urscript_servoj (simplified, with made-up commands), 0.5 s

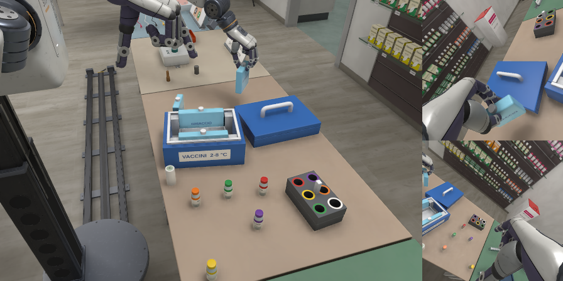R joints 65 107 -26 130 -76 83 -148, 342 -386 499, 0 0 -100, 100 0 0, 72, tips 15 -12 123, 15 105 124, 6 44 74, -10 40 67, -21 39 60. L joints 93 29 -116 73 94 -31 9, 690 118 190, 1 0 -100, -80 60 -1, 19, tips 15 -30 124, 23 -63 125, 6 -64 125, -10 -41 58, -21 -40 52. Torso joints 856. Base. Camera 295 -889 728, 20 75 -64, 96 -27 -1
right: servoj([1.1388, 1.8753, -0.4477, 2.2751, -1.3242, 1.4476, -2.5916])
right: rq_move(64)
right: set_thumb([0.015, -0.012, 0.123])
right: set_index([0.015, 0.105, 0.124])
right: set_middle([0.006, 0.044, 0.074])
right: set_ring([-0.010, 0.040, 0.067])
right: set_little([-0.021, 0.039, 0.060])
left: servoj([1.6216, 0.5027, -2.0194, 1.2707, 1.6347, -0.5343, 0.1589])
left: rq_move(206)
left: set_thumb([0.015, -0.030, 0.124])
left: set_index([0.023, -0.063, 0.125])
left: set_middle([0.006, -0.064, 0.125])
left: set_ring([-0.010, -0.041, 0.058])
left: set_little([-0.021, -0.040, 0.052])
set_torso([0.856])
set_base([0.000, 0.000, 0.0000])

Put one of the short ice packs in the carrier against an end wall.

right: servoj([1.1395, 1.8744, -0.4447, 2.2736, -1.3227, 1.4508, -2.5919])
right: set_index([0.015, 0.106, 0.124])
right: set_ring([-0.010, 0.040, 0.066])
left: servoj([1.7778, 0.2782, -2.1005, 1.5482, 1.1242, -0.7498, 1.2228])
left: rq_move(244)
left: set_thumb([0.017, -0.051, 0.117])
left: set_index([0.022, -0.051, 0.121])
left: set_middle([0.005, -0.053, 0.121])
left: set_ring([-0.010, -0.042, 0.057])
left: set_little([-0.021, -0.041, 0.051])
set_torso([0.855])
set_base([0.000, 0.000, -0.0001])
